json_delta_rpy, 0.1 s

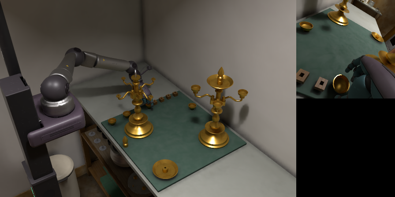R 615 143 53, 17 -2 -99, -8 -100 0, 41, tips 15 8 124, 15 85 125, 7 43 74, -10 40 66, -21 39 59. Base. Camera -218 -1239 1258, 42 69 -59, 85 -53 -3

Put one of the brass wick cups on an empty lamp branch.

{"arm": {"position": {"x": 0.7, "y": -0.1, "z": -2.1}}}
